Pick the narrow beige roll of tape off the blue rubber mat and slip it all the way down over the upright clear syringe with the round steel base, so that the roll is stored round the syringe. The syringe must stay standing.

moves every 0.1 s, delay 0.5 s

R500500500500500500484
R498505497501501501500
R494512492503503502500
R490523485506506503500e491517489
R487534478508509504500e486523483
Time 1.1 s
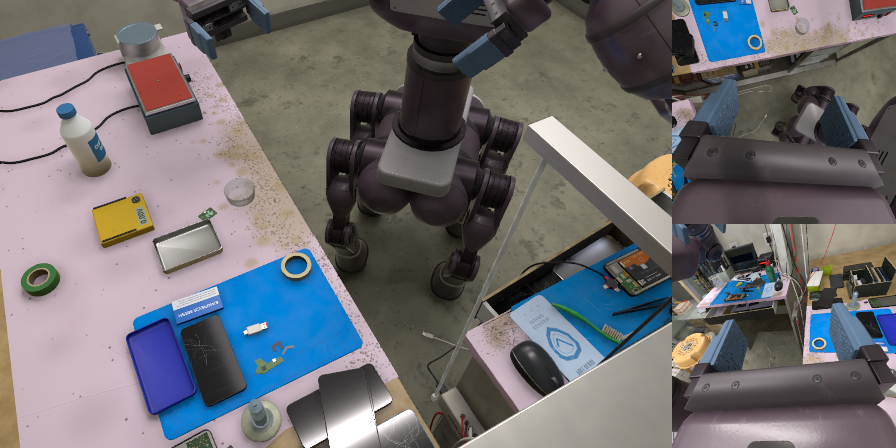C553 R463611428563507423422506437094e413569539 L539593396432573501490489599094e631611362

R489536476509509505500e485524479
R493532479509507505500e487522481
R497527483508506505500
R498525484508505505500
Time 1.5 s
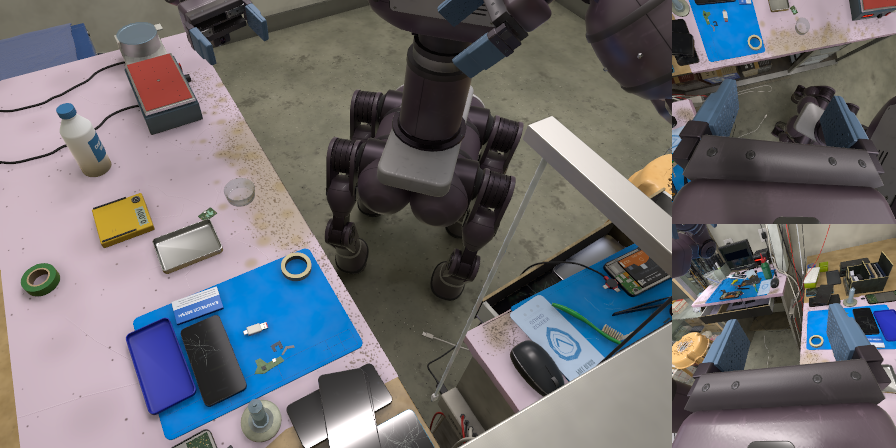C553 R461614426561511421420506440082e412569537 L539593396432573501490489599094e631611362

R500525484508505504500
R503525484508504504500
R505524485508504504500e494531483 Le500500499
R505523485508503504500
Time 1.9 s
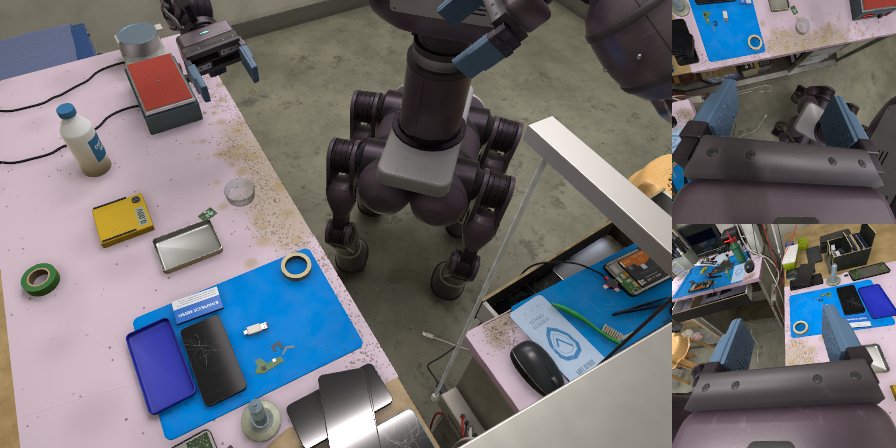C553 R458628416550524417414507450078e407579530 L539593396432573501490489599094e631611362

R506525483508503504500
R509526482508503505500
R511527482509503505500
R514530481510503505500
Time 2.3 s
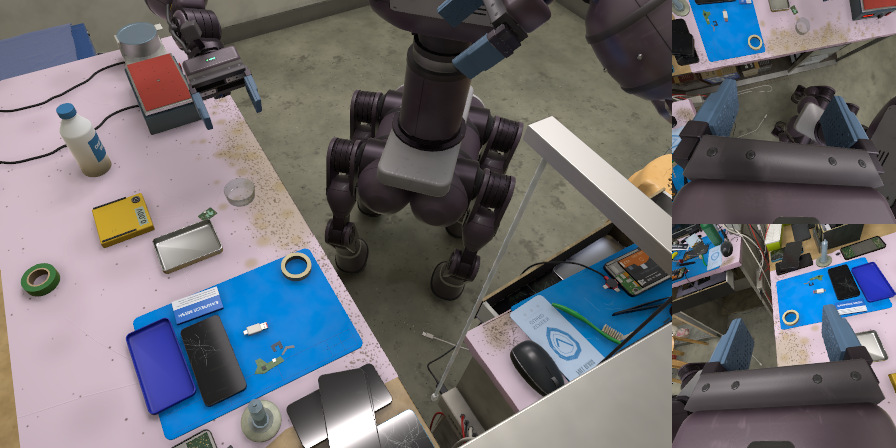C553 R458638410543536417410506456078e404593524 L538593396432573501490489599094e631611362

R517534478510503505500
R520537476510503505500e509554462
R522538475510502505500e514555460
R524539474510502505500e518552459
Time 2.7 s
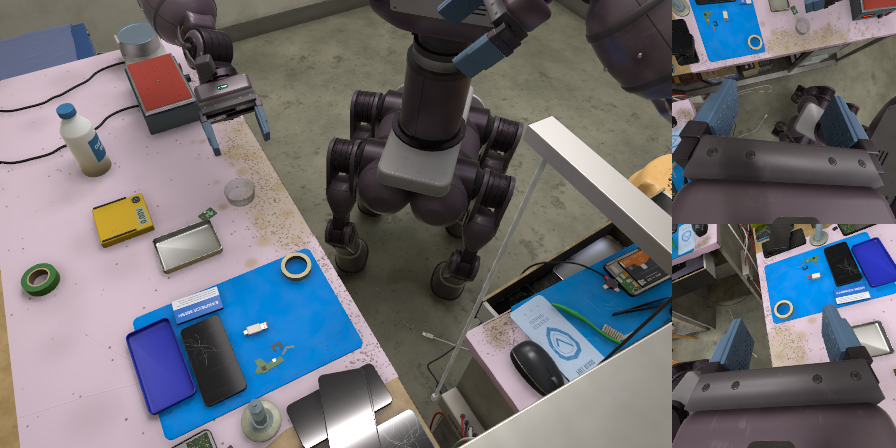C553 R461648403536548420408504461078e402605514 L538593396432573501490489599094e631611362

R524540473508501504500e521547460
R522538474506501503500e523540465
R519535478504501502500e522533473
R514528481e518524480
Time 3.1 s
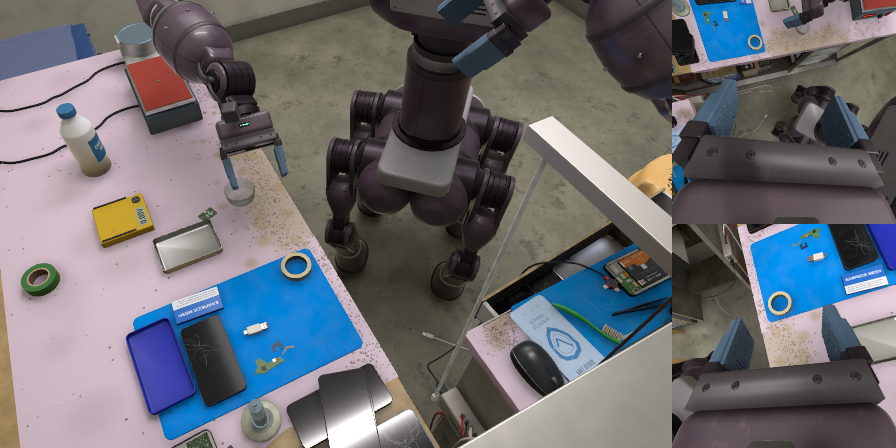C553 R469662394529561426406503466078e403623500 L538593396432573501490489599094e631611362

R509521487501500501500e513516487
R504512492e508509493
R502505497
hold
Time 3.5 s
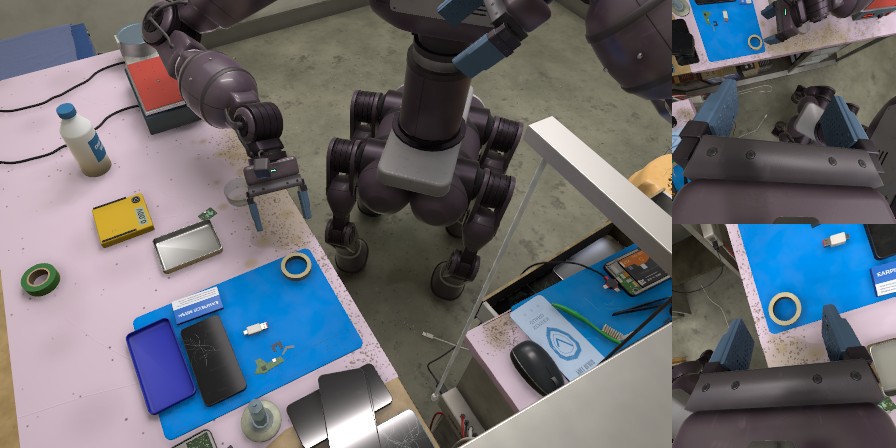C553 R478678383524569432405501468078e412643484 L538593396432573501490489599094e631611362

hold
R501505495
R502511490
R502519487
